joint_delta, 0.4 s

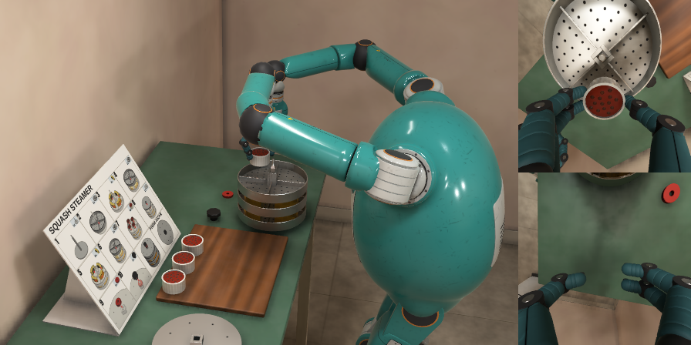R joints 84 69 -72 97 94 -85 20, 482 -269 118, 0 1 -100, 90 45 1, 44, tips 0 -33 131, 12 29 131, -12 29 130. L joints 107 23 -76 77 -80 90 132, 448 -74 185, 1 0 -100, 57 82 1, 51, tips 0 35 145, 12 -33 147, -12 -33 147. Torso joints 482. Base. Camera -160 1551 1097, 31 -82 -49, -93 -36 2

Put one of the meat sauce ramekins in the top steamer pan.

R485500496493487515489501t500501499i500501501m500502501 L490493493506492488509485t500487497i500510498m500511498 B500500500
